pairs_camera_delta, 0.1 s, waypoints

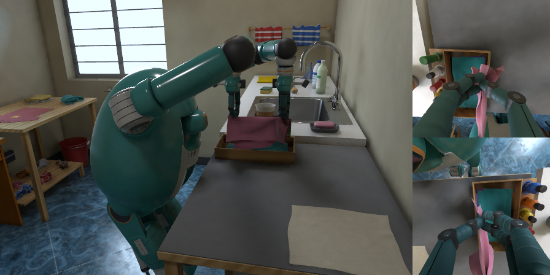R 101 -86 1222, 3 94 35, 25 -35 90, 0, tips 0 -2 143, 12 9 144, -12 6 146. L 281 -82 1180, 5 93 35, -25 35 -90, 0, tips 0 5 143, 12 -2 147, -12 -8 143. Base. Camera 524, -4 -94 -35

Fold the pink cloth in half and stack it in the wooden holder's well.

R: position x=+0 y=+11 z=-60 rotation rx=+0.2 ry=-0.4 rz=+0.0 grip=+1 thumb thumb_x=+0 thumb_y=+14 thumb_z=-8 index index_x=+0 index_y=-8 index_z=-3 middle middle_x=+0 middle_y=-14 middle_z=-7 | L: position x=+0 y=+11 z=-60 rotation rx=+0.0 ry=-0.5 rz=-0.2 thumb thumb_x=+0 thumb_y=-15 thumb_z=-9 index index_x=+0 index_y=+18 index_z=-10 middle middle_x=+0 middle_y=+6 middle_z=-2 | base forward=+0 left=+0 turn_left=+0.0
